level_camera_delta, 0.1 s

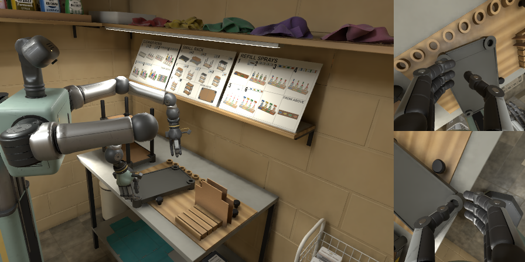R -246 746 1040, 32 93 16, -24 24 -94, 17, tips 0 -18 145, 23 17 146, 0 17 146, -23 17 147. L -74 683 1356, 13 97 -22, 18 -24 -96, 17, tips 0 18 145, 23 -17 146, 0 -16 147, -23 -17 146. Base. Camera 1619, 2 37 93, 100 -6 0

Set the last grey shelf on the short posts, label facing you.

R497501503500500500501t500500500i500500500m500500500r500500500 L494537528500500500501t500500500i500500501m500500500r500500501 B500500500
